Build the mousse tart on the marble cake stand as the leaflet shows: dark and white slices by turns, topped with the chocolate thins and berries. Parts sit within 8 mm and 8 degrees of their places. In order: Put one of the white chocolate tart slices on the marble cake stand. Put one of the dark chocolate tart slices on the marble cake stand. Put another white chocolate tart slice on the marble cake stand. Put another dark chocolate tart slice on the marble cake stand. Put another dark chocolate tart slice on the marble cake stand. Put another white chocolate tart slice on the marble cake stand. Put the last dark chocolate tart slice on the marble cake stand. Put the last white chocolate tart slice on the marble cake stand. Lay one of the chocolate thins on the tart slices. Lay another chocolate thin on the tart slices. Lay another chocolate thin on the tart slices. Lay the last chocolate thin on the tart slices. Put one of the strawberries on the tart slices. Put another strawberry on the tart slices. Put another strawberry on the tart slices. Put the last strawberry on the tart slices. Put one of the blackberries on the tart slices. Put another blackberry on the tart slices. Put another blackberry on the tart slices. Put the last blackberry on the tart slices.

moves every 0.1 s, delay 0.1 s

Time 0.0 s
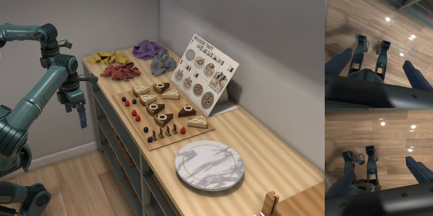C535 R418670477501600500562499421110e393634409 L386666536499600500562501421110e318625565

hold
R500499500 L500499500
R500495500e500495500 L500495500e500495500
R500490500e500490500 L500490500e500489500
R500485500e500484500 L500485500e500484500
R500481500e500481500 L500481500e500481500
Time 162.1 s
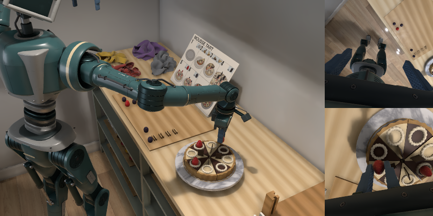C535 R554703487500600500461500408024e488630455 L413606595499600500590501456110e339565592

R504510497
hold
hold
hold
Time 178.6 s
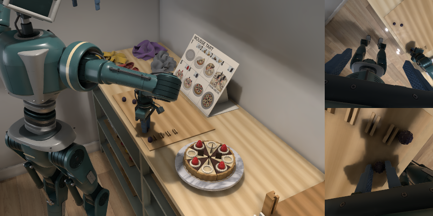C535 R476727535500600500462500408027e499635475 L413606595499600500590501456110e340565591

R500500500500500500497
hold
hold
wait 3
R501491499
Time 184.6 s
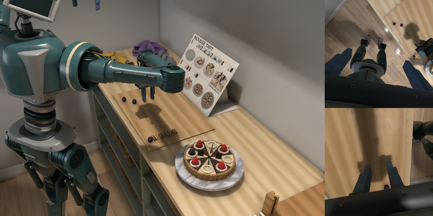C535 R477703562500600499414500448032e504636491 L413606595499600500590501456110e340565591

R472507547501510500500
R472509546500510500500
R472512545500510500500
R476517539501509500500
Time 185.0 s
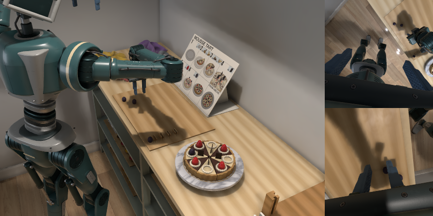C535 R466706582500600499408500461032e504640516 L413606595499600500590501456110e340565591

R480522532501508500500
R488523519
R495520509501502500500
R499512502
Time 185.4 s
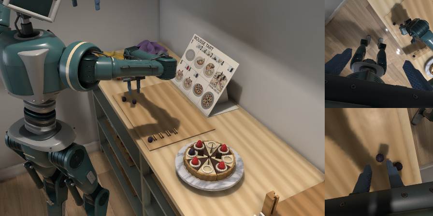C535 R459715594500600499405500470032e499646532 L413606595499600500590501456110e340565591

hold
hold
hold
R500505500
R500511500
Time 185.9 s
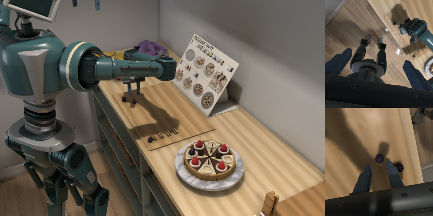C535 R459716594500600500404500471032e499647532 L413606595499600500590501456110e340565591

R500516499
R500518500500499500500
R499517500
R499515500
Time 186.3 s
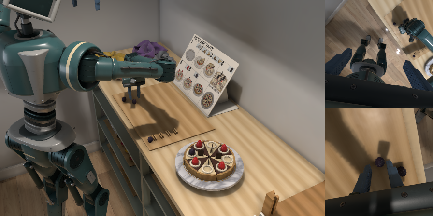C535 R459722594500600500405500470032e498650532 L413606595499600500590501456110e340565591

R500510500
R500506500
R500503500
hold
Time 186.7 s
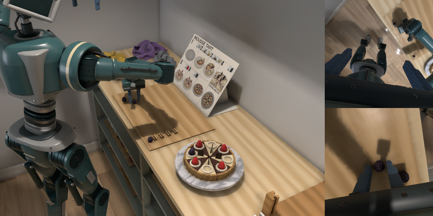C535 R459727594500600500405500470032e497652533 L413606595499600500590501456110e340565591

hold
R500500500500500500497
R500500500500500500496
hold
R500500500500500500497
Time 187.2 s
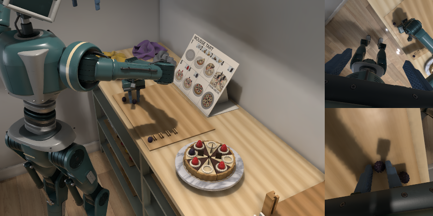C535 R459727594500600500405500470028e497652533 L413606595499600500590501456110e340565591

hold
R500500500500500500497
hold
R500500500500500500497
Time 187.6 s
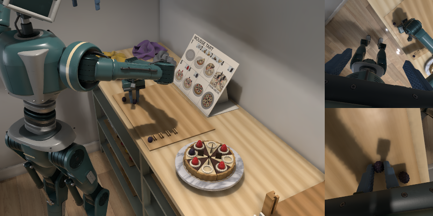C535 R459727594500600500405500470022e497652533 L413606595499600500590501456110e340565591

hold
hold
hold
hold
R501491499500500500496
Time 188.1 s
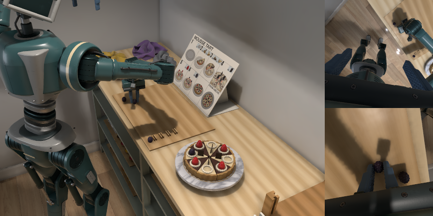C535 R459727594500600500405500470020e497652533 L413606595499600500590501456110e340565591

R504482496500500500509
R511475488e510483485
R520472478
R528475468
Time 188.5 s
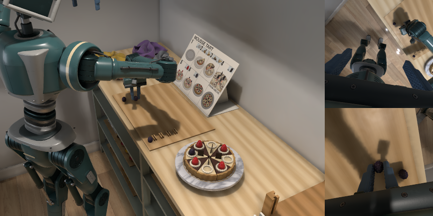C535 R462719590500600500405501470020e499648530 L413606595499600500590501456110e340565591

R533480463
R536484461
R536486460
R535488460
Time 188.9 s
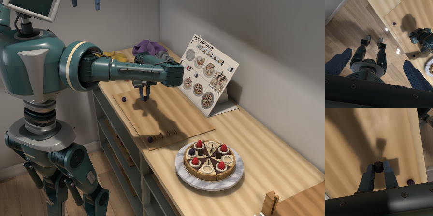C535 R476711575500600501405500470020e505641510 L413606595499600500590501456110e339565592

R536490459
R537491459
R536492459
R536492460499501500500
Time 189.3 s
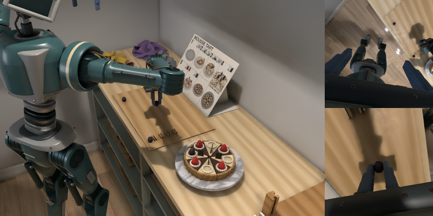C535 R490707557500600501405500470020e503636488 L413606595499600500590501456110e339565592

R536493460
R537493459
R537494458
R537494459e483494467
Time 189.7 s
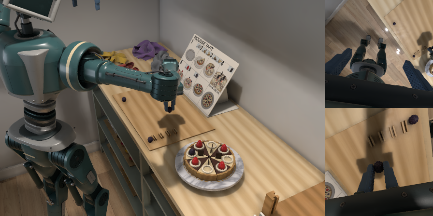C535 R505704540500600500404500470020e497631470 L413606595499600500590501456110e339565592

R536494459e483497472
R536495459
R536496458
R537496459
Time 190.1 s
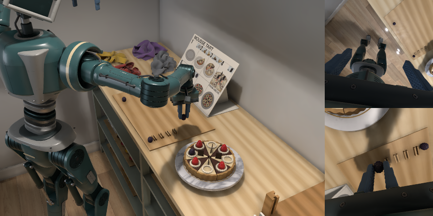C535 R520702522500600500404500471020e490629458 L413606595499600500590501456110e340565592

R536497460
R536498459e492501490
R536500459
R533503463
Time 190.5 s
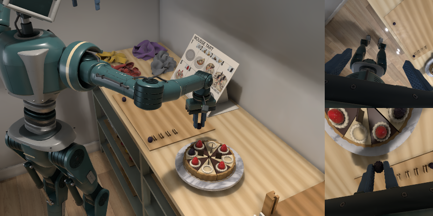C535 R534701505500600500404500471020e485627452 L413605595499600500590501456110e339565592

R528507468
R518511480
R508514490
R503510497
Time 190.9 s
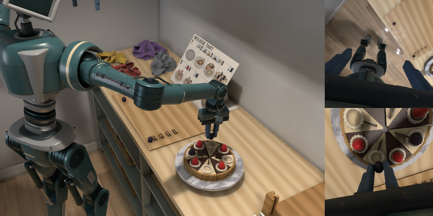C535 R544705493500600500404500471020e485627453 L413606595499600500590501456110e339565592

hold
hold
hold
R501504500
R502509500
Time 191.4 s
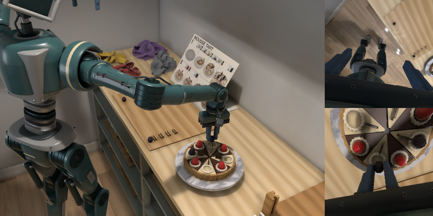C535 R545706493500600499404500471020e486628453 L413606595499600500590501456110e339565592

R502512501500499500500
R501512500
R500509500
R500506500500500500512
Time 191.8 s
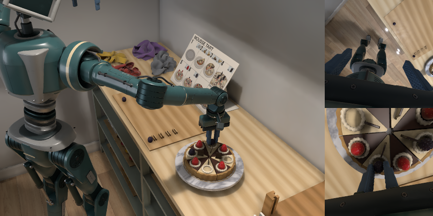C535 R545711493500600499405500470020e487628455 L413606595499600500590501456110e339565592

R500503500
hold
hold
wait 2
R499491501500501500500
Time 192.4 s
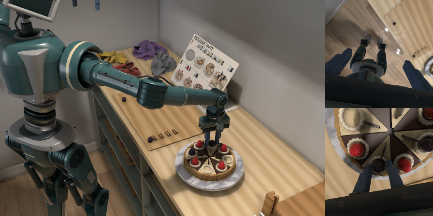C535 R545712493500600499405500470032e488628455 L413606595499600500590501456110e339565592

R496482503500502500500
R486479510500506500500e492500490
R476481519500511500500
R467486528500516500500
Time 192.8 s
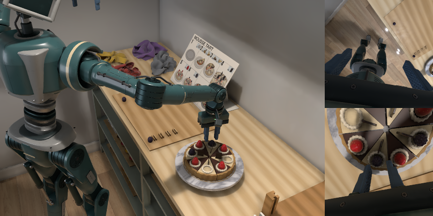C535 R543707495500600499404500474032e486628453 L413606595499600500590501456110e339564592

R461492531500518500500
R459497533500519500500
R458499534500520500500
R458501534500520500500e504502504
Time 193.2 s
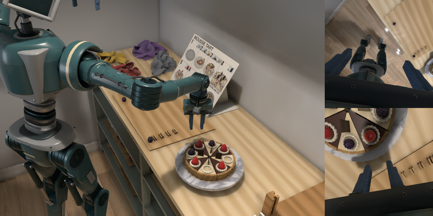C535 R528702508501600500400501498032e484626451 L413606595499600500590501456110e339564592

R458502534500520500500e507505507
R458503533501520500500e509506510
R458503534501520500500
R458505533500520501500
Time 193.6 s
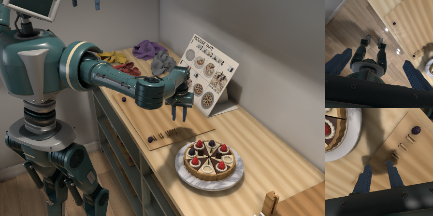C535 R510703522501600500404501526032e487627454 L413605595499600500590501456110e340565592

R458505534500520501500
R458507534500520500500
R458507534500520500500
R457509534500520500500
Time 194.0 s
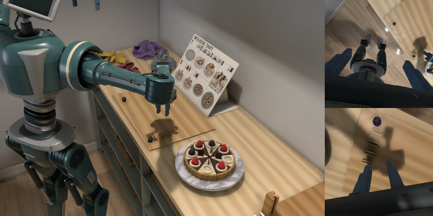C535 R493705536500600500415500552032e494630464 L413606595499600500590501456110e339565592

R459511533500519500500
R460516532501519500500
R465519528501517500500
R476520518500511500500
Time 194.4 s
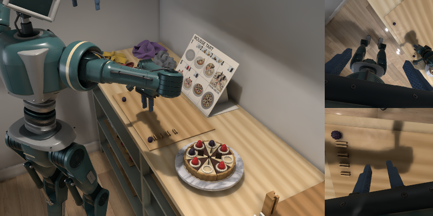C535 R476709551500600500432500574032e502635483 L413606595499600500590501456110e339565592

R488519509500506500500
R496512503
hold
hold
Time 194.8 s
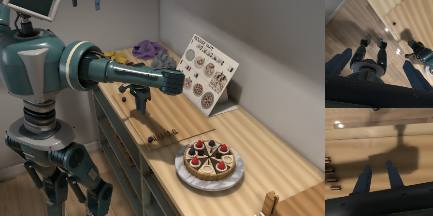C535 R470717556500600499441501581032e504640493 L413606595499600500590501456110e339565592

hold
B498498500
B492493501
B484486502
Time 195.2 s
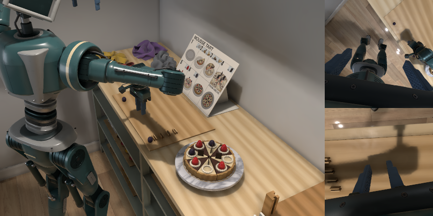C535 R470717555500600500441500581032e504640493 L413606595499600500590501456110e340565591

B476478502
B470472503
B466468503
B464466504
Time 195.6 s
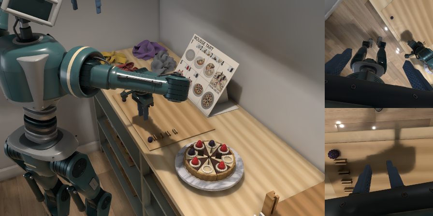C535 R474717542500600500440500580032e508640482 L417606581499600500590501457110e343565580

B465467503
B467469503
B471473503
B476478503
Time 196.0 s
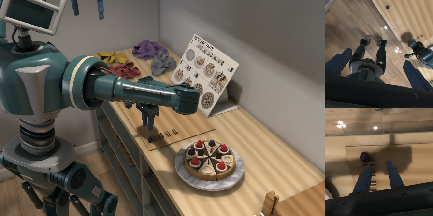C535 R479717524500600500439500580032e514640464 L423605562499600500591501458110e348565560

B484485502
B493494501
hold
hold
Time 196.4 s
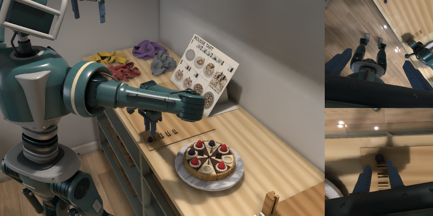C535 R482717517500600500439500579032e517640455 L425605555499600500591501458110e351565550

hold
hold
hold
hold
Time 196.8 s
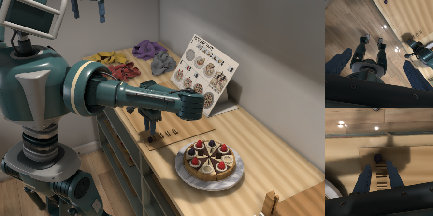C535 R481717518500600500439500579032e517640456 L424605555499600500591501458110e351565551

hold
hold
R500505499
R499510498
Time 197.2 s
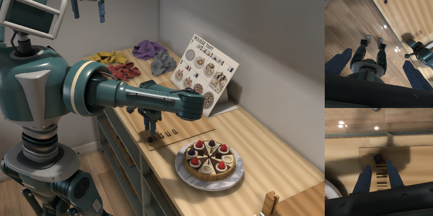C535 R481717518500600500439500579032e517640456 L424606555499600500591501458110e351565550

R498516498
R499518498
R500517499
R500515500
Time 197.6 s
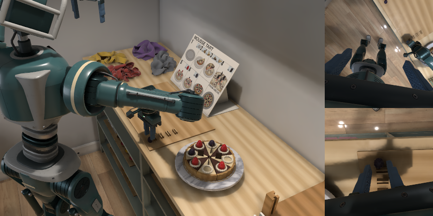C535 R481723517500600500439500579032e517642457 L424606555499600500591501458110e351565550

R500511500
R500507500
hold
hold
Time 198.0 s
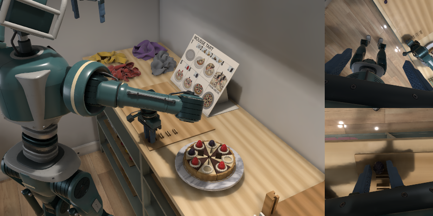C535 R481727517500600500439500579032e517644458 L424606555499600500591501458110e351565550

R500500500501500500497
R500500500501500500496
R500500500500500500500
hold
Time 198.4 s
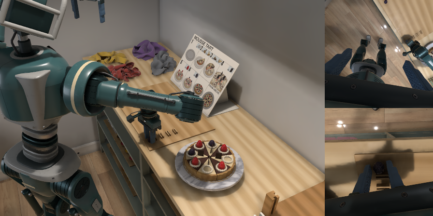C535 R481727517500600500439500579032e517644458 L424606555499600500591501458110e351565550

hold
R500500500500500500497
hold
R500500500500500500497
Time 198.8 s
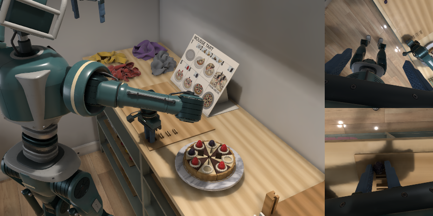C535 R481727517500600500439500579025e517644458 L424606555499600500591501458110e351565550

hold
R500500500500500500497
hold
hold
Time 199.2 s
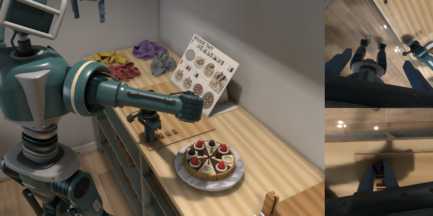C535 R481727517500600500439500579020e517644458 L424606555499600500591501458110e351565550

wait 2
R501491499
R502481497
R510472491500499500500
R518467483500498500500
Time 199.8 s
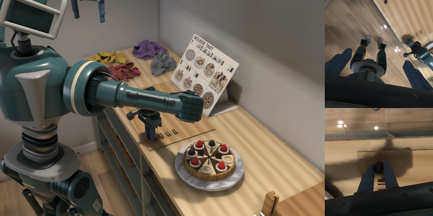C535 R482722516500600500439500579020e517642456 L424606556499600500591501458110e351565550

R527469474500498500500
R532474468500497500500
R536478464499497500500
R536482464499497500500
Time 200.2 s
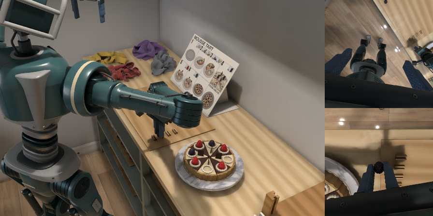C535 R493710505500600501436500577020e513633438 L424606555499600500591501458110e351565550

R538485463500497500500e476484456
R538486463500496500500e474488459
R538488462500496500500
R538490461499497500500
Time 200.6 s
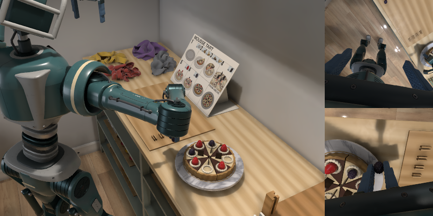C535 R508704489500600501432500574020e503626419 L424606555499600500591501459110e350564551

R539490462499497500500
R538492462500496500500
R538494462500496500500e484497485
R538497462500497500500e488500489
